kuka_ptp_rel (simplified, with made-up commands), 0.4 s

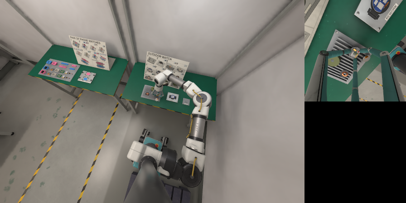R joints 105 2 -117 68 -72 69 53, 576 126 783, 0 0 -100, -99 -13 0, 32, tips 0 -22 198, 20 12 199, -20 11 199. Torso joints 265. Camera 129 18 1763, 33 13 -93, 35 -94 0

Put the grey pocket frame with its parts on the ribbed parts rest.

PTP_REL {A1 0.07, A2 -0.14, A3 -0.42, A4 -0.12, A5 0.34, A6 -0.32, A7 -0.14}
GRIP(42.2)
SET_thumb({thumb_x 0.0, thumb_y -16.4, thumb_z 3.9})
SET_index({index_x 19.2, index_y 10.6, index_z 4.7})
SET_middle({middle_x -18.6, middle_y 10.9, middle_z 4.8})
